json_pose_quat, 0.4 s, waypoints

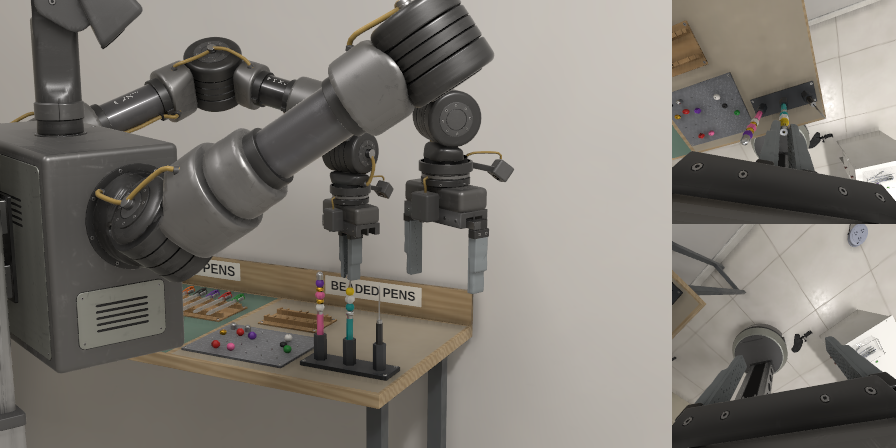R 428 -346 278, 0 0 -100, 0 -100 0, 110. L 570 49 174, 0 0 -100, -8 -100 0, 12. Camera -478 -1349 640, 58 79 -21, 81 -59 -1
{"right": {"position": [0.428, -0.346, 0.278], "rotation": [0.000, 1.000, 0.000, -0.001], "gripper": 0.110}, "left": {"position": [0.570, 0.049, 0.174], "rotation": [0.001, 0.999, -0.042, -0.001], "gripper": 0.012}}

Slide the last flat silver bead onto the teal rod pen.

{"right": {"rotation": [0.000, 1.000, 0.000, 0.000]}, "left": {"position": [0.570, 0.049, 0.161], "rotation": [0.001, 0.999, -0.047, 0.002], "gripper": 0.010}}
